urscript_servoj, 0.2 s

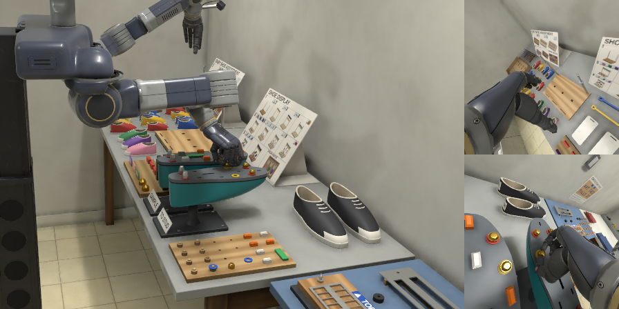R joints -7 92 -109 78 64 -98 130, 496 23 155, 5 -3 -100, 73 -68 6, 7, tips 17 31 107, 18 61 108, 6 45 63, -10 43 56, -22 42 51. L joints 56 100 -57 55 44 -104 54, 539 560 428, -1 0 -100, -34 -94 1, 96, tips 15 12 123, 21 -106 124, 4 -106 125, -13 -107 122, -28 -104 102. Torso joints 645. Base. Camera -43 -1451 753, 33 88 -33, 94 -33 6
servoj([-0.1248, 1.6069, -1.8961, 1.3627, 1.1247, -1.7019, 2.2721]) # right
rq_move(237) # right
set_thumb([0.017, 0.031, 0.107]) # right
set_index([0.018, 0.061, 0.108]) # right
set_middle([0.006, 0.045, 0.063]) # right
set_ring([-0.010, 0.043, 0.056]) # right
set_little([-0.022, 0.042, 0.051]) # right
servoj([0.9809, 1.7442, -0.9988, 0.9515, 0.7604, -1.8099, 0.9340]) # left
rq_move(0) # left
set_thumb([0.015, 0.012, 0.123]) # left
set_index([0.021, -0.106, 0.124]) # left
set_middle([0.004, -0.106, 0.125]) # left
set_ring([-0.013, -0.107, 0.122]) # left
set_little([-0.028, -0.104, 0.102]) # left
set_torso([0.645])
set_base([0.000, 0.000, 0.0000])

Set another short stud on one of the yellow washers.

servoj([0.0159, 1.6709, -1.9506, 1.5762, 1.0001, -1.4508, 2.0324]) # right
rq_move(225) # right
set_thumb([0.017, 0.028, 0.107]) # right
set_index([0.018, 0.064, 0.108]) # right
set_middle([0.006, 0.044, 0.063]) # right
set_ring([-0.010, 0.043, 0.055]) # right
set_little([-0.021, 0.041, 0.051]) # right
servoj([0.9802, 1.7462, -0.9983, 0.9527, 0.7607, -1.8125, 0.9348]) # left
set_base([0.000, 0.000, -0.0002])
